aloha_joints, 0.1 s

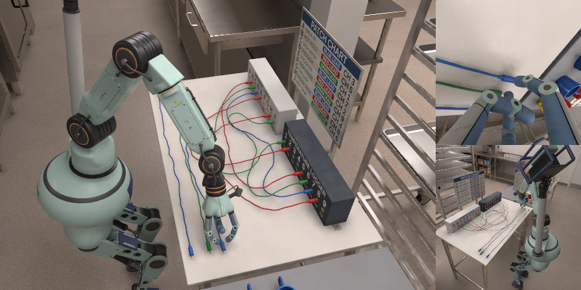R joints 43 22 114 -31 23 74, 305 -409 36, 1 -42 -91, 1 -91 42, 28, tips 0 28 102, 17 9 147, -16 10 147. Torso joints 222. Base. Camera 131 -1050 1037, 18 71 -68, 97 -24 0
[0.754, 0.376, 1.988, -0.533, 0.393, 1.300, 0.20, 0.000, 0.028, 0.102, 0.017, 0.009, 0.147, -0.016, 0.010, 0.147, 0.222, 0.000, 0.000, 0.000]

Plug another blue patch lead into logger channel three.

[0.753, 0.381, 1.992, -0.546, 0.385, 1.314, 0.20, 0.000, 0.028, 0.101, 0.016, 0.009, 0.147, -0.017, 0.009, 0.147, 0.222, 0.000, 0.000, 0.000]
